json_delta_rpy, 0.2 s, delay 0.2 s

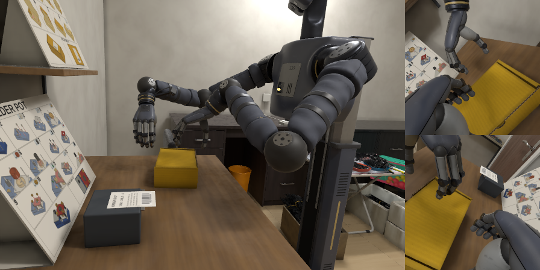R 583 -91 890, -11 3 -99, 18 98 1, 70, tips 15 4 125, 21 89 125, 4 89 125, -13 90 122, -28 91 108. L 454 2 906, 7 -3 -100, -94 34 -8, 70, tips 15 -4 124, 21 -89 125, 4 -89 126, -12 -90 122, -28 -90 109. Base. Camera 621 859 1133, -23 -95 -22, -97 22 5

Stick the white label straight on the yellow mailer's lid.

{"right": {"position": {"x": 0.4, "y": -0.2, "z": 0.4}}, "left": {"position": {"x": 0.3, "y": 0.3, "z": 0.3}}}
